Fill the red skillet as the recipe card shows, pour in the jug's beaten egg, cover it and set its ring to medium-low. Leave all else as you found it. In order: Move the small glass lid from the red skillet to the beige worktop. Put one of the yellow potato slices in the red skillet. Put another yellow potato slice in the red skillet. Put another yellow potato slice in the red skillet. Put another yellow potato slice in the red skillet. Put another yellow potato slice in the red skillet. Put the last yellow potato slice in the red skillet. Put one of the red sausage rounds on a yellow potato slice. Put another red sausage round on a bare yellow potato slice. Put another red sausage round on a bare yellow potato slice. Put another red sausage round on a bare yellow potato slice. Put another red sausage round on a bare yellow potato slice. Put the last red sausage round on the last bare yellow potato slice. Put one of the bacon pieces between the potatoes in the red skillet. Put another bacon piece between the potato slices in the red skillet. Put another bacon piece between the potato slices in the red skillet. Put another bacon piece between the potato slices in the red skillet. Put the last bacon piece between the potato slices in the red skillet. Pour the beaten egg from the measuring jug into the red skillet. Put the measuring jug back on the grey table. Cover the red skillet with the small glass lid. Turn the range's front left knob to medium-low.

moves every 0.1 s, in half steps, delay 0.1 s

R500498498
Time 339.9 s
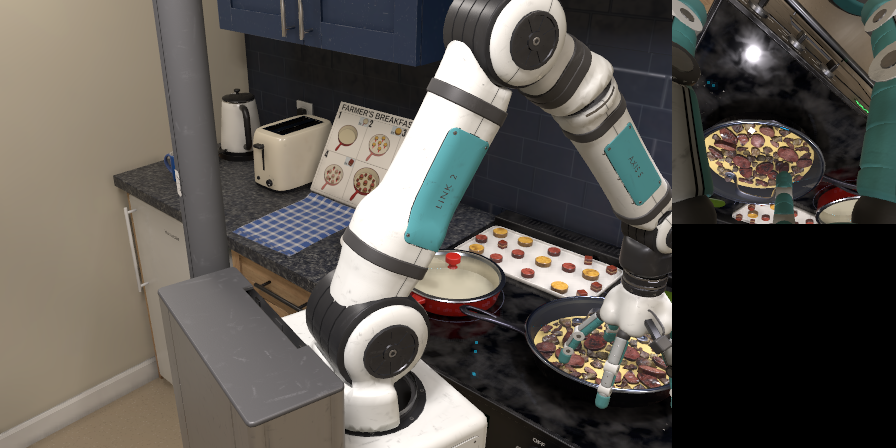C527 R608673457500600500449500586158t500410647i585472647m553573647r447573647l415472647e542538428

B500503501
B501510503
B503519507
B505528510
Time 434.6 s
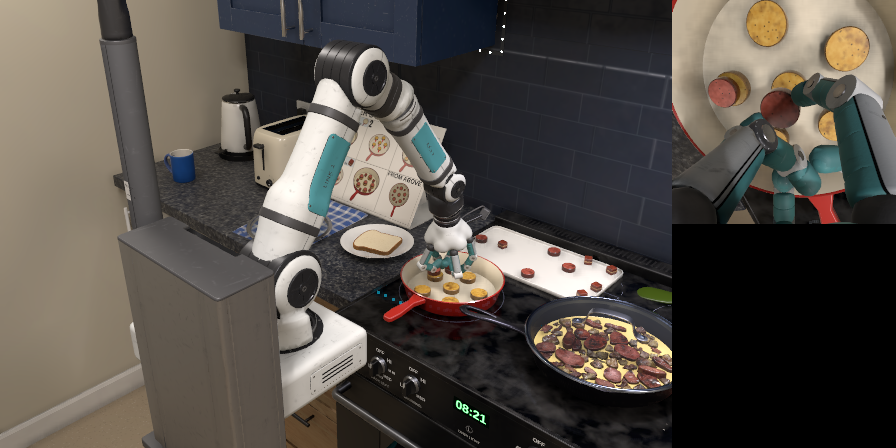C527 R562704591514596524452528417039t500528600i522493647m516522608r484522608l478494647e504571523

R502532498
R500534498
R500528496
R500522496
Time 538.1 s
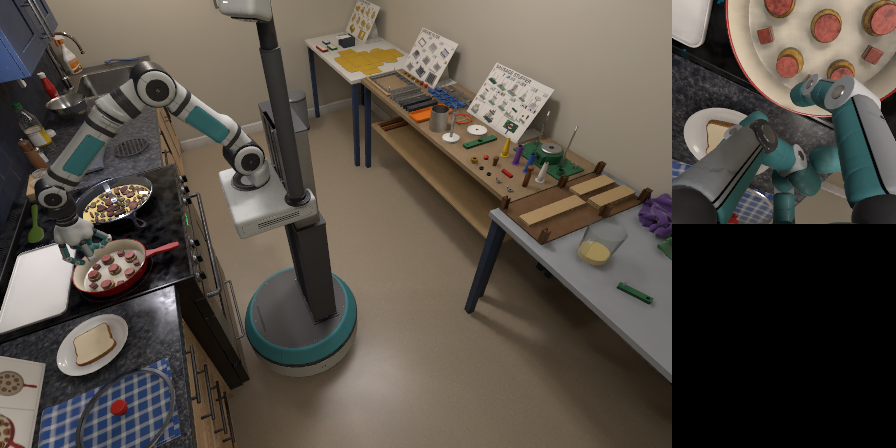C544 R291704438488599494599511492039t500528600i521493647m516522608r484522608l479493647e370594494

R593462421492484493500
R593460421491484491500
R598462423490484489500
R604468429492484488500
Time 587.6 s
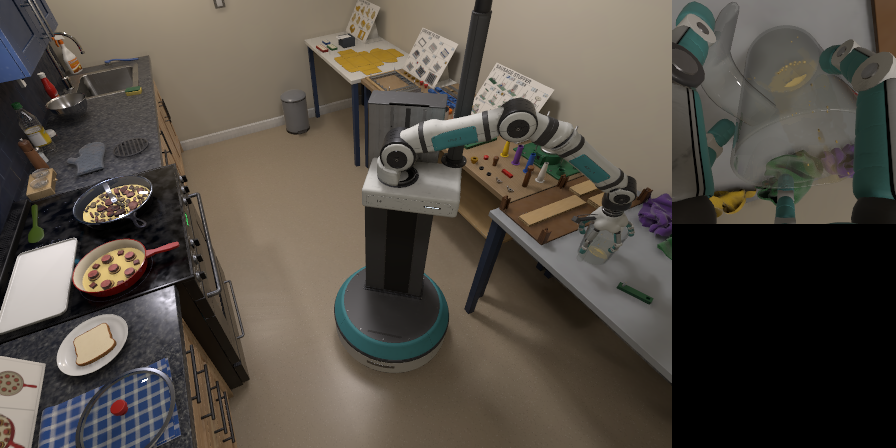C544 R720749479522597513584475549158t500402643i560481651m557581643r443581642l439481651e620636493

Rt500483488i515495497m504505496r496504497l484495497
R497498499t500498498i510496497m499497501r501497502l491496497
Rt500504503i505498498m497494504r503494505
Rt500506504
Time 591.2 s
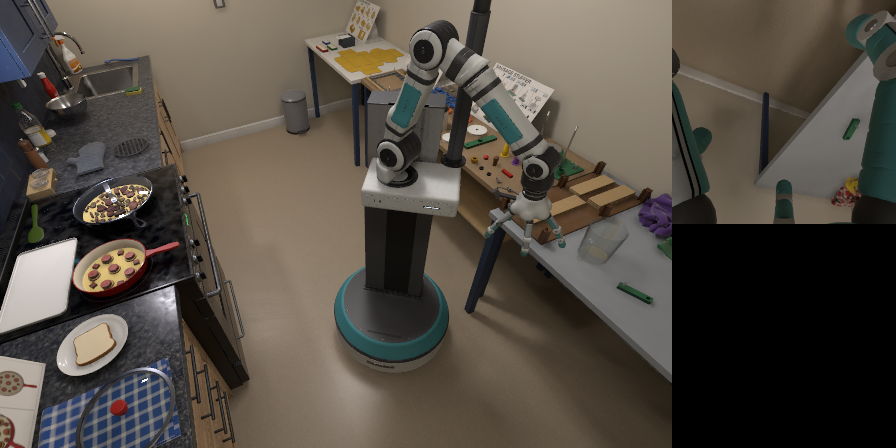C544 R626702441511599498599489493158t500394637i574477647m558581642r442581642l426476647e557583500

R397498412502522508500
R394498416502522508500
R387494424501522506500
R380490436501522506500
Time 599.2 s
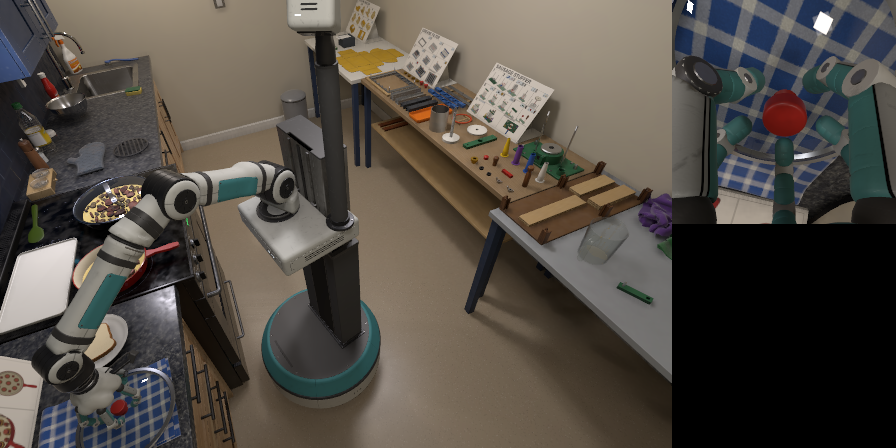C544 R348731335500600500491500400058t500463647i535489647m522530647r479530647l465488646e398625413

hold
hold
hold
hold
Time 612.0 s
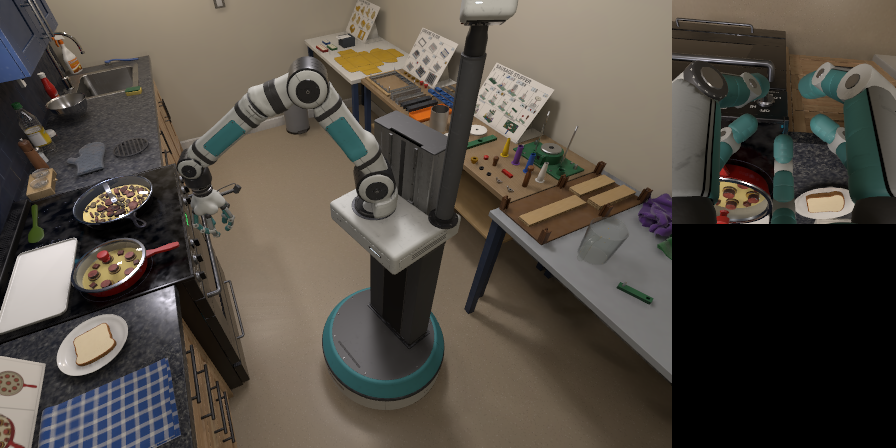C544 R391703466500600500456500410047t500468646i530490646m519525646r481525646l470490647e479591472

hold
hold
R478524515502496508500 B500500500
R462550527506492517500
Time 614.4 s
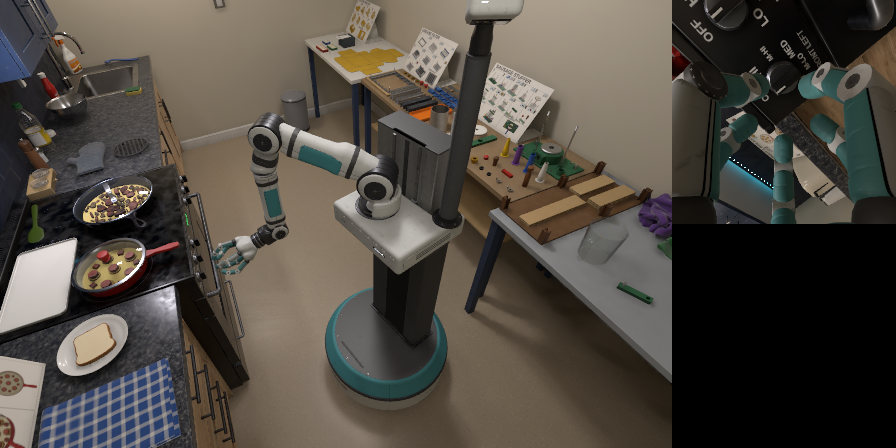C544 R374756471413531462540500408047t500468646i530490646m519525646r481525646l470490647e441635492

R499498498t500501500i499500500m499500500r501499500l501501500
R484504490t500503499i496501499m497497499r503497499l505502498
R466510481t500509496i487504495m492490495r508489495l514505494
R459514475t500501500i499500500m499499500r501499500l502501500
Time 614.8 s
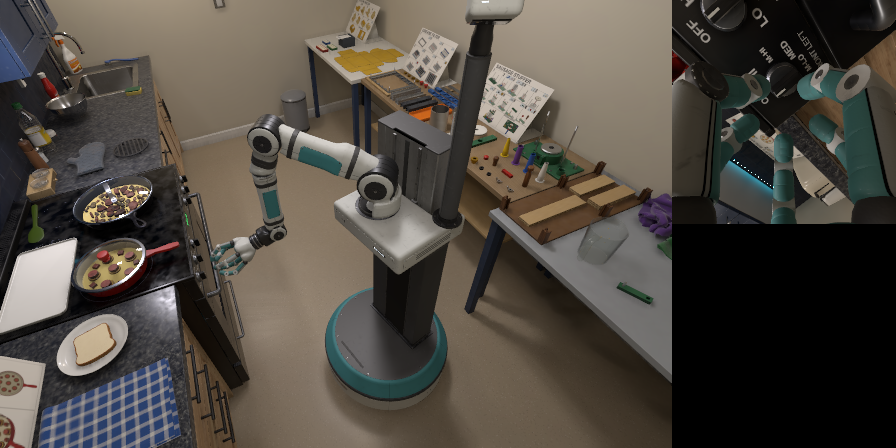C544 R370757469413531462540500408038t500472645i526492645m516522645r484521645l476492645e440637490

R459514475t500505498i493502497m496494497r505494497l507502497
R464510480t500496503i506498503m504505503r496505503l493498503
R470508484t500497502l494498502
R477506489
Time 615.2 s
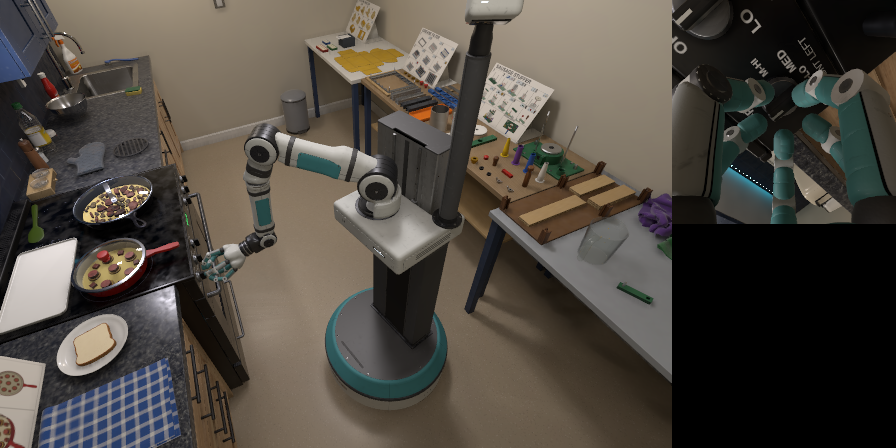C544 R361760464413531462540500409040t500471646i526491646m516522646r484522646l475492646e438642485

R483504493m501502501
R491502495
hold
hold
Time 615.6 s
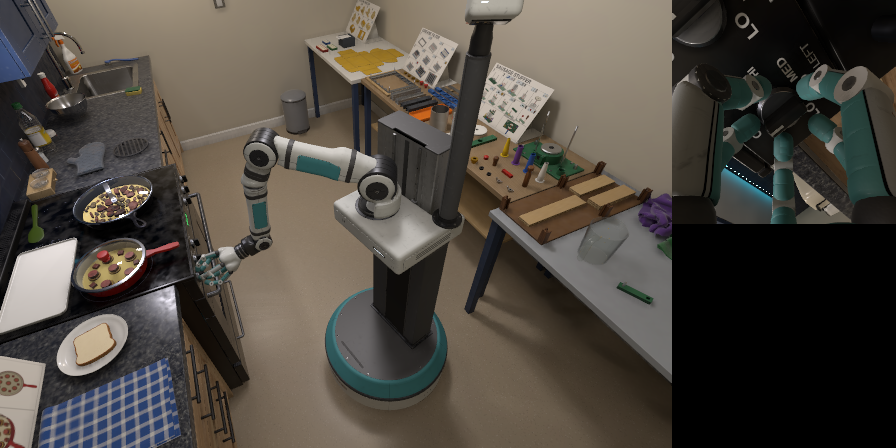C544 R359762463413531462540500408043t500470647i528491647m517524647r482524647l472491646e437643484

hold
Rt500504500i496501500m498497500r503497500l503501500
Rt500505500i495502500m497496500r503496500l504501500
Rt500505500i495502500m497496500r504496500l504501500
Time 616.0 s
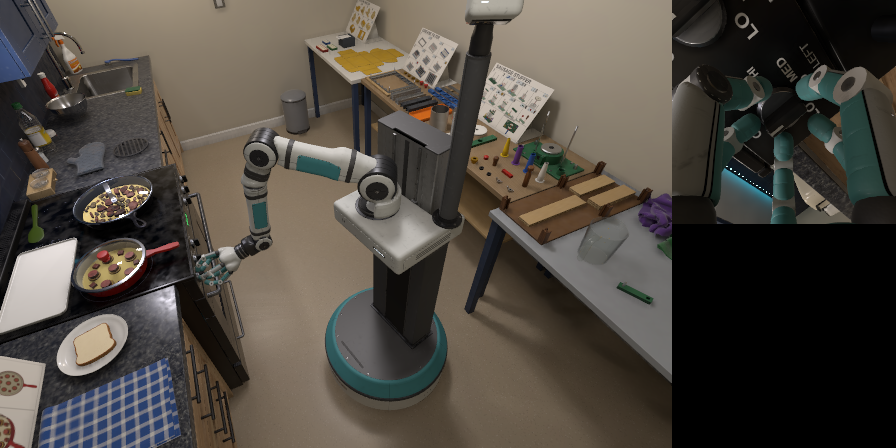C544 R359762463413531462540500408040t500472647i527491647m517523647r483523647l473491646e437643484

Rt500505500i494502500m497495500r503495500l504501500
Rt500505500i499500500m497495500r503495500l499500500
Rt500505500i500500499m497495500r501499499l499500500
Rt500505500m496495500
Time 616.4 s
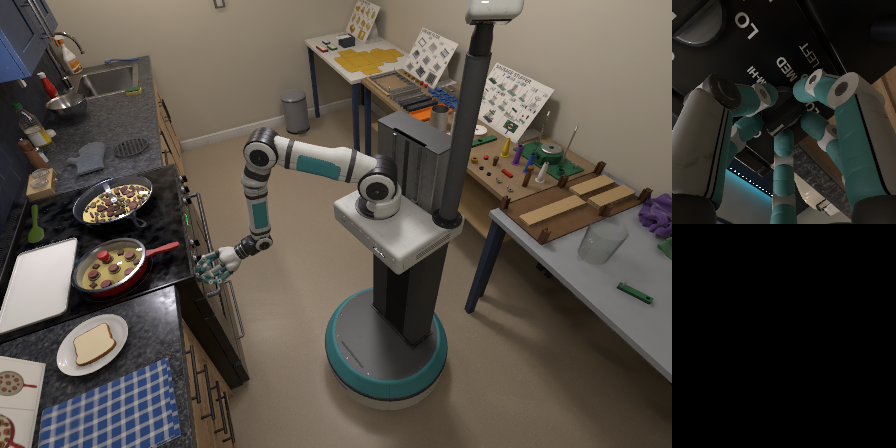C544 R359761463413531462540500409028t500480647i526491648m513517647r486520648l474492647e437643484

Rt500505500m496495500r500500499
Rt500505500m496495500
Rt500505500m496495500
Rt500504497i493502497m496494496r504494497l507502497
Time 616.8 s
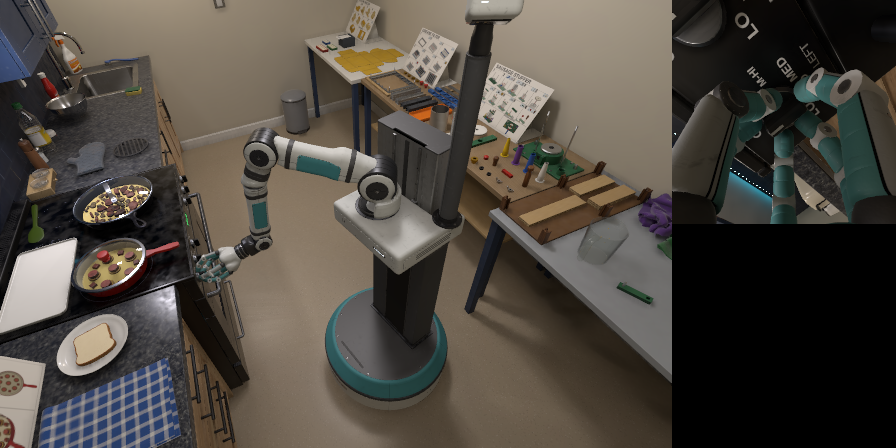C544 R359761463413531462540500408022t500484648i526491647m509513648r485520647l474492647e437643484

Rt500512492i482506491m489485488r511485491l518505491
Rt500519487i473509484m484477479r517477483l526508485
Rt500521487i471510482m484476478r518475481l528509483
Rt500515491m486477481l527510483
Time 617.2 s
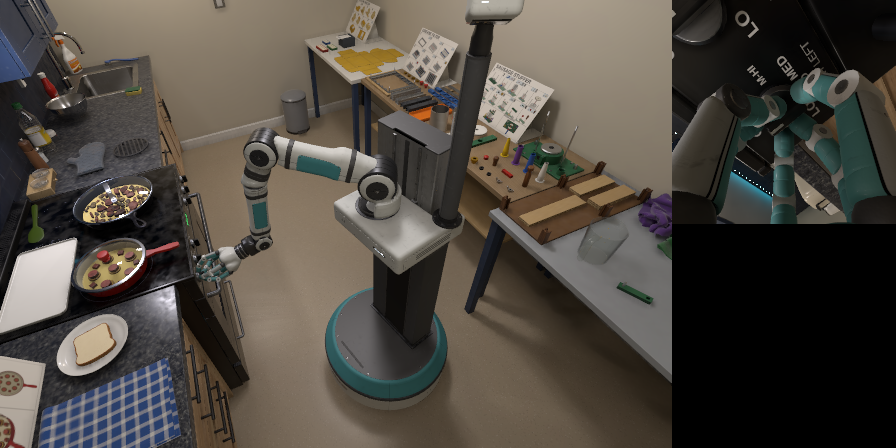C544 R359761463413530461541500409013t500490644i513490642m505511645r488518645l478491646e437643484

Rt500515490i490512492m486477480l526511482
Ri491513493r515476482
Rr514476483l526511483
Ri491514493l523511485
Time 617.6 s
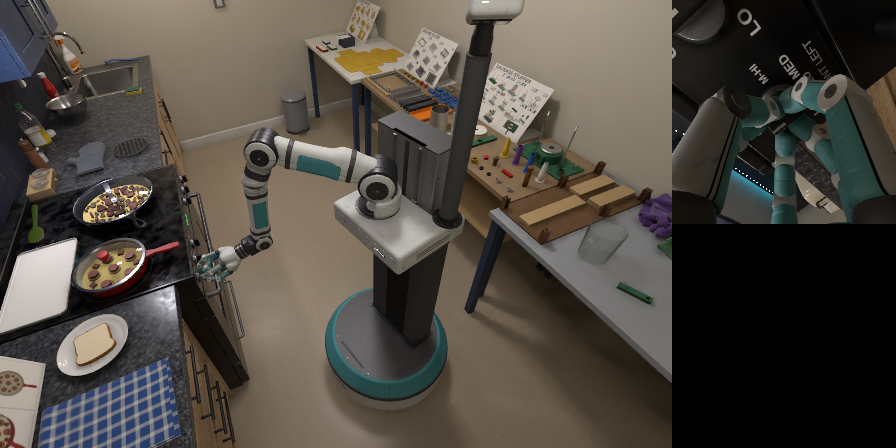C544 R359761463413530461541500409012t500490644i513490642m505511645r489517645l479492645e437643485

R501502502481508489500
R501502502445522474500
R501502502421530461500i492516493r512476484
R502502499413532458500
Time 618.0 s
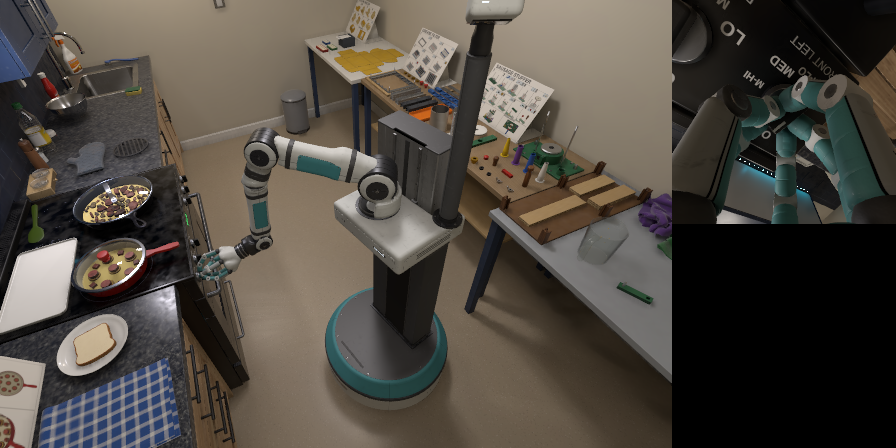C544 R359761463413529460527462412012t500489644i513489643m504510645r490518644l481492644e437643485

R502504499412534456500t499516488i491519491r510474484
R501504497412534456500
R501504497412534456500t500516489i483513486m488478482r512477485l522508486
R503502496412532456500
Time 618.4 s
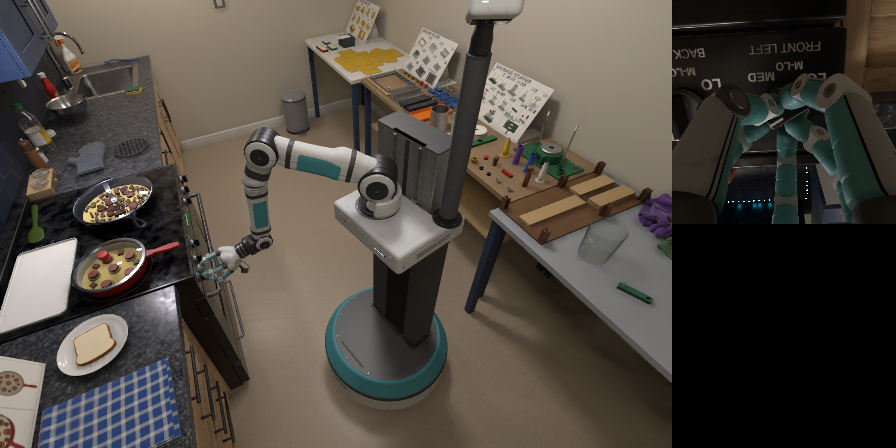C544 R359761463413529461495415448013t500488645i514488644m502510644r490517644l482494644e437643485

R502502495412532456500
R502502495412532456500
R505498496412532456500t500518488i485514488r512487489l522507485
R505496496411532459500
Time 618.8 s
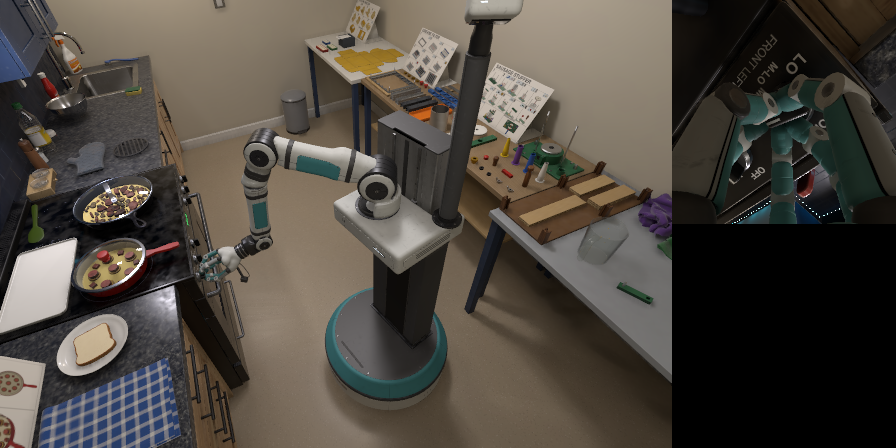C544 R359762464413530461459412525008t500487645i511487642m502510643r491509641l481494645e437644485

R505496496411532459500i487513490l523508484
R505494496411530459500
R503492496417528463500
R504490498428526466500t500516489i486512489l524507483
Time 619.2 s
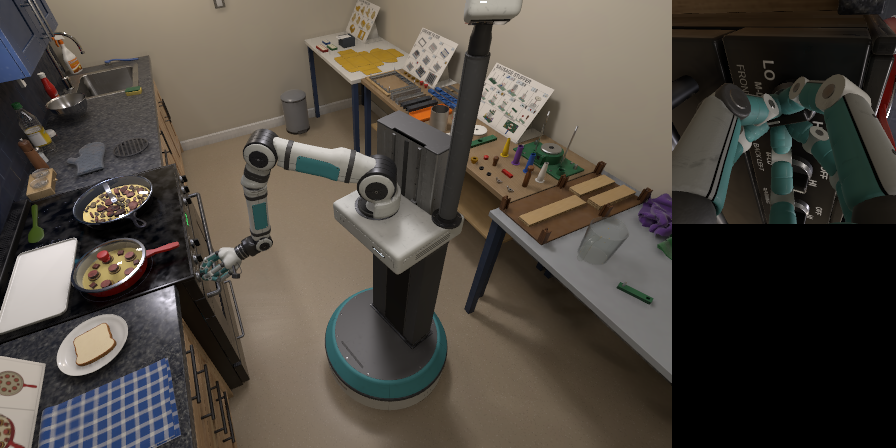C544 R359763463413530461452463579007t500489644i511490641m502510644r491509641l480495645e437644485

R502488499443520474500
R503488501458516483500
R501488502474510488500t500514491m490478483r513487488
R501488502488504495500
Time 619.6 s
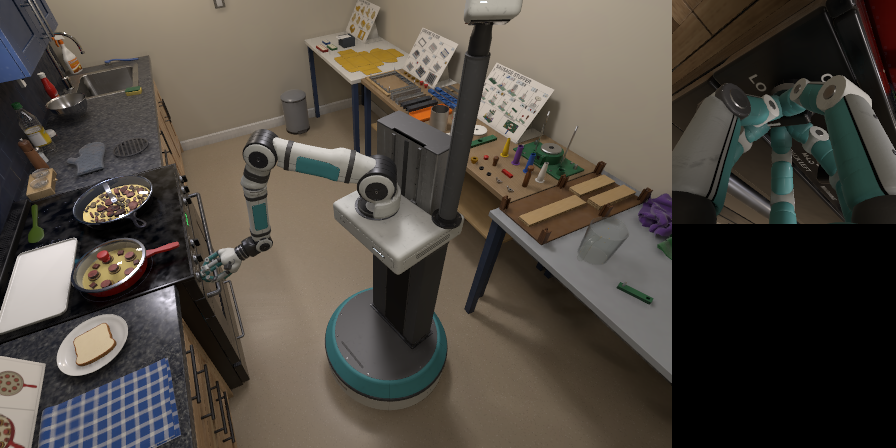C544 R359763462413531461459499591007t500489644i511491641m501511644r491509642l480495645e437644484

hold
hold
R502488504514496506500
R502488504525492510500t500513492i487510490m490478482l525506482
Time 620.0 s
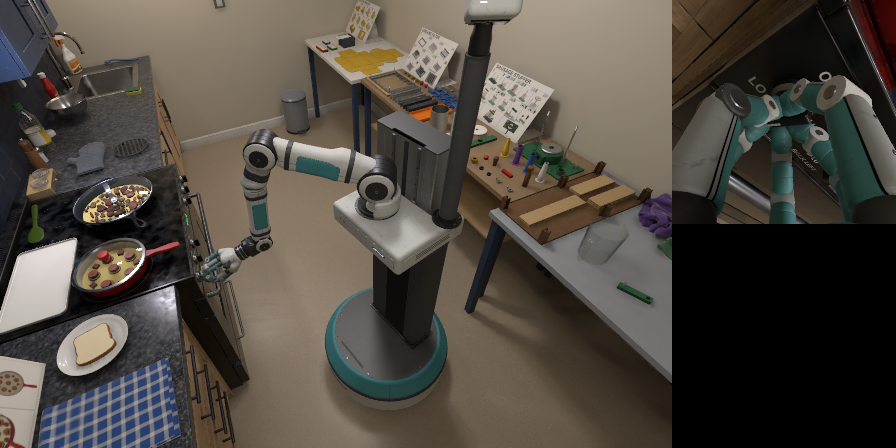C544 R359763462413531461458496591007t500489644i511491641m501511644r490509642l480494645e437644484

R502488504520496508500
hold
hold
Rt500510494i490507493m492483487r510490491l519506487
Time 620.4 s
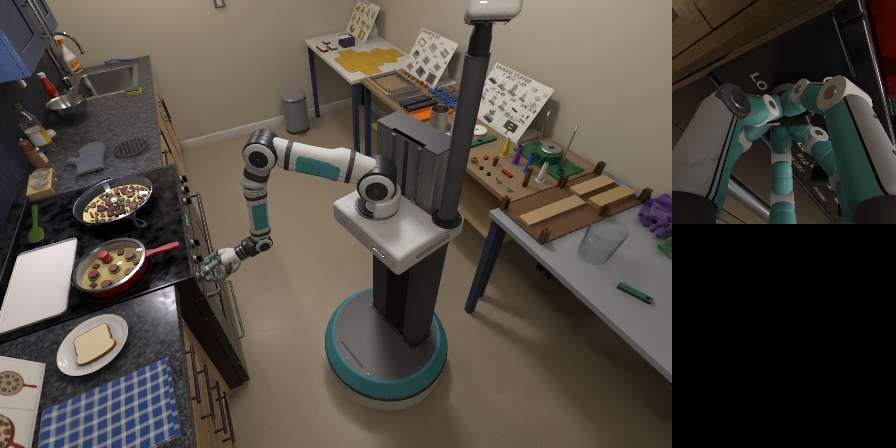C544 R359763462413531462456488589007t500489644i511491641m501511644r490509642l480494645e437644484

Rt500503498i496503498m497494496r504496497l507502496
Rt500499500i501500500m501500500r500501500l499500500
Rm501500500
Ri500501499m501501500r501501500
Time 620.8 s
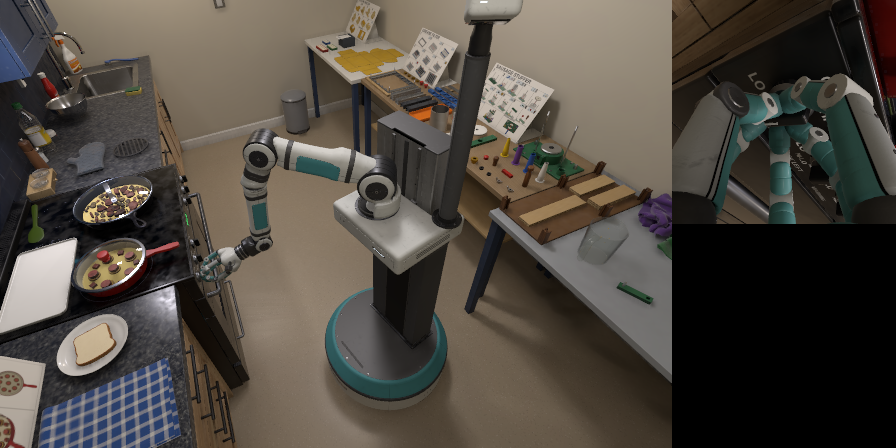C544 R359762463413531462457487589011t500487645i513489642m502512644r488510642l475492647e437643484

Rt500500499i500501499l503501498
Rt500498499i501500499m501502499r499502500l502501498
Rt500490500i508500501m507506500r496508501l498499498
Rt500483502i514499504m512511502r493513503l493498499
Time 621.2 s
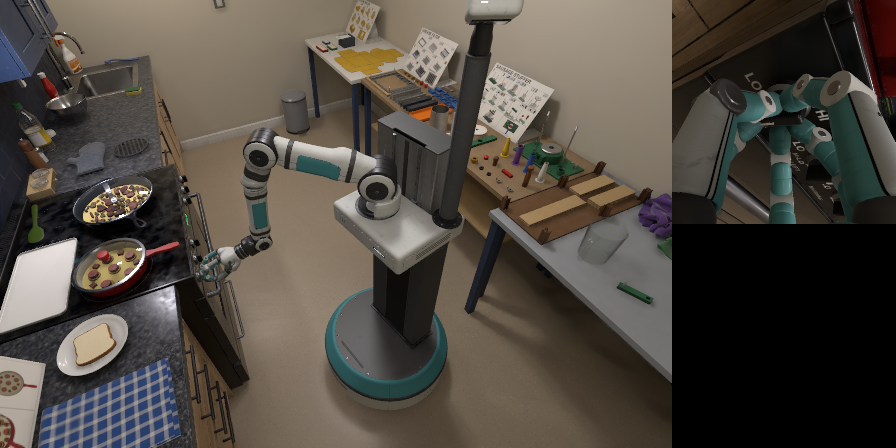C544 R359761463413531462457487589017t500483644i515489641m504515644r487512642l473492646e437643484

Rt500487502i515500504m511510502r494512503l492497499
R502498499500498500500i514499504m512509503r497508503
Ri508500503m507504502l498499501
Ri503501502m503501501r500501501l502501501
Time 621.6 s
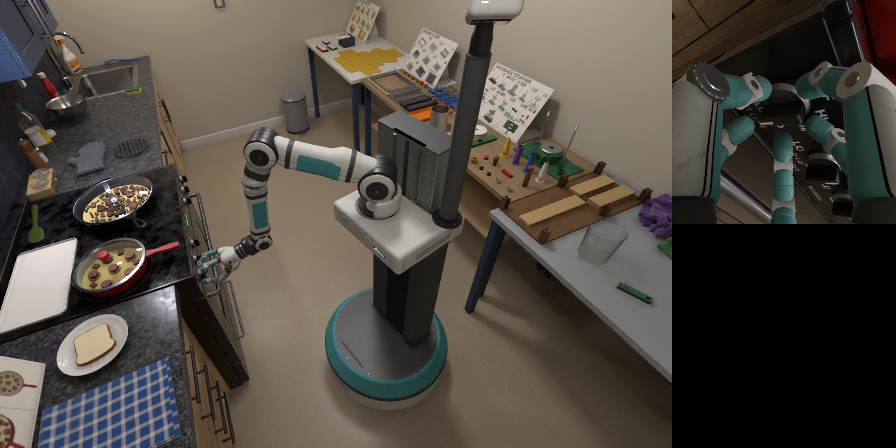C544 R359761463413531461456487589044t500470646i531489646m517525646r482524646l466489646e437643484

Ri499501501l503501501
Ri497501500l503501501
Ri497501500l503501500
Rl503501500
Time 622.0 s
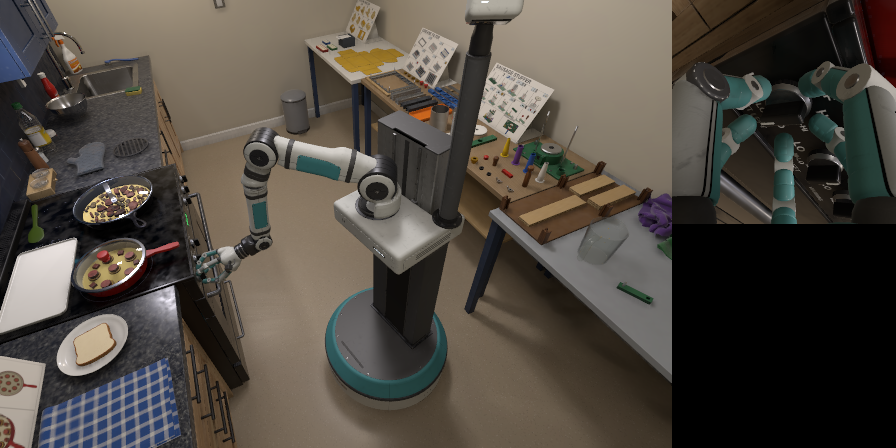C544 R359761463413531461456487589044t500470646i530490647m518525647r482524646l469490647e437643484

hold
hold
R530490512t500496501i504499500m502503500r498504501l496499500
R559482525t500492501i507498500m504506500r496506501l493498500
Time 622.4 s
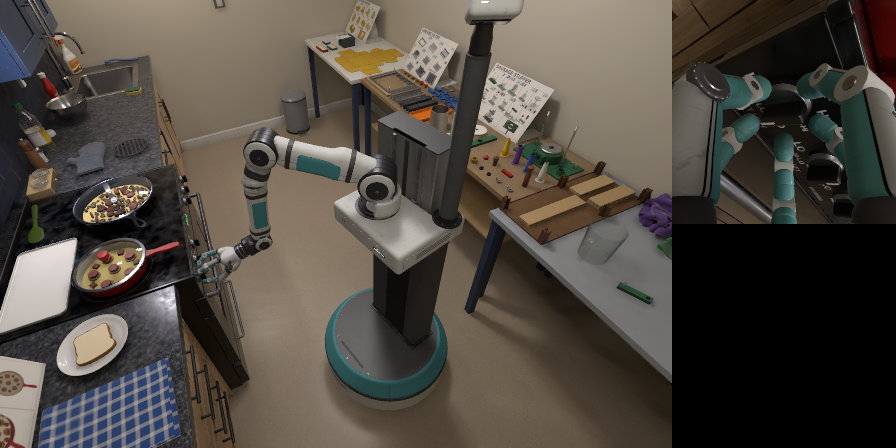C544 R360761463413531461456487589044t500470646i529490647m518525647r482524646l471491647e437643484

R573476531t500490500i510497500m506508500r494509500l490497500
R575476530t500489500i511497500m507509500r493509500l489496500
R569478527t500492500m506507500r494507500l491497500
R555482522
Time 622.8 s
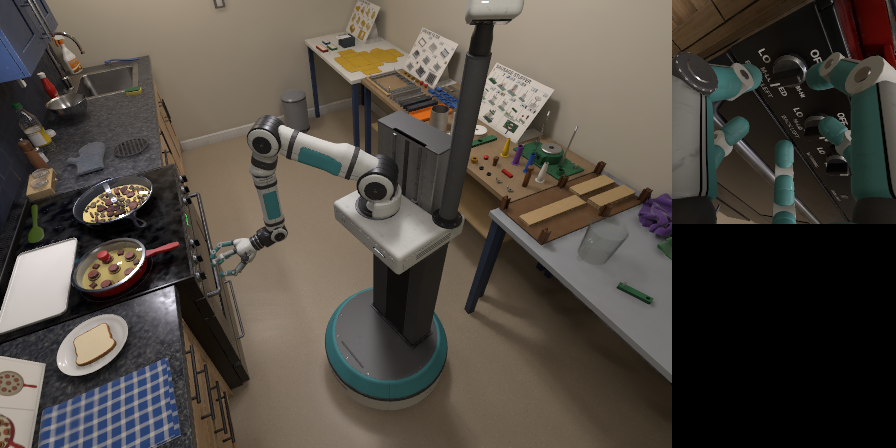C544 R377756470413531462456487589070t500456647i541487647m525534647r475534647l459487647e441635492

R530490512
R511496504
hold
hold
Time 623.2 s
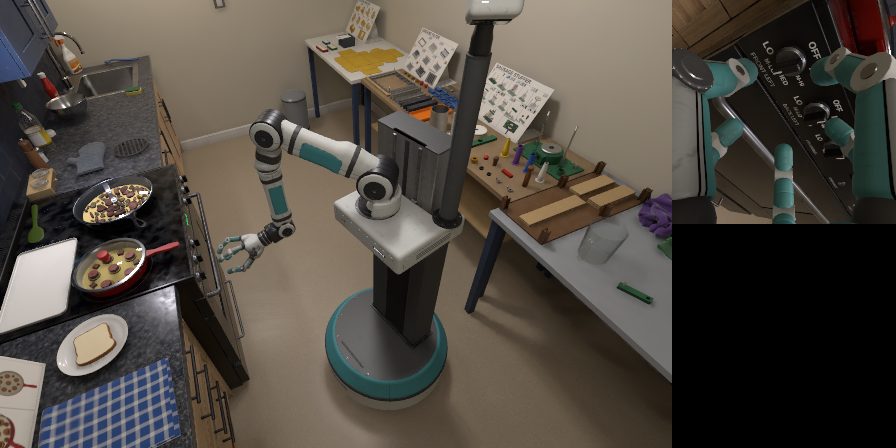C544 R381755472413531461456487589074t500455647i543486647m527536647r473536647l457486647e442634495

hold
hold
hold
hold
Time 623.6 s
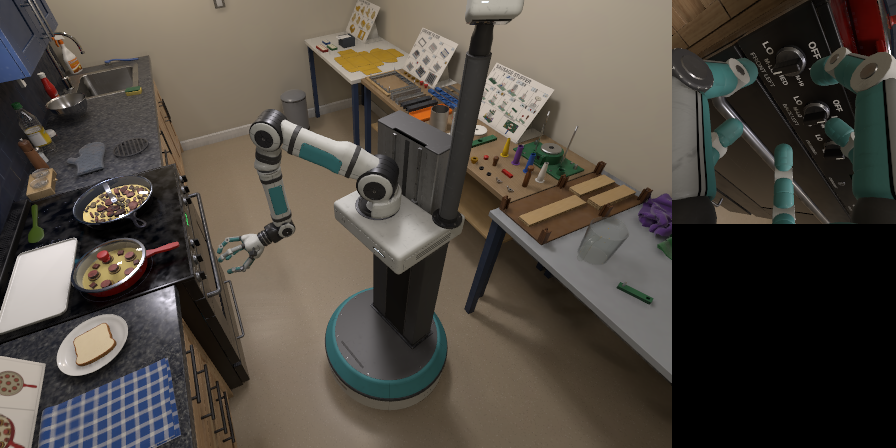C544 R381755472413531461456487589074t500455647i543486647m527536647r473536647l456486647e442634495

hold
hold
hold
hold
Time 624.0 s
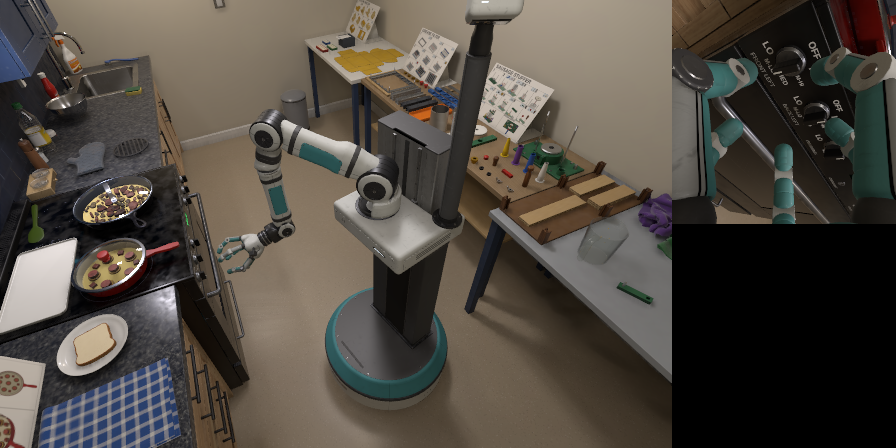C544 R381755472413531461456487589074t500455647i543486647m527536647r473536647l456486647e442634495

hold
hold
hold
hold
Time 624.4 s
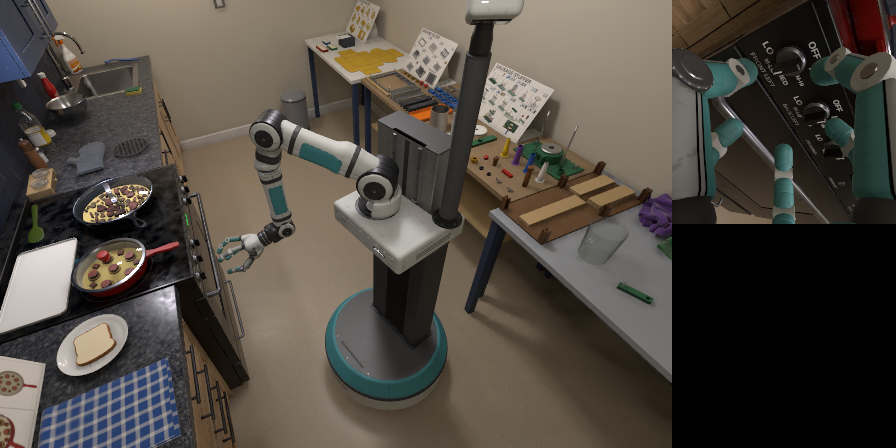C544 R381755472413531461456487589074t500455647i543486647m527536647r473536647l456486647e442634495

done
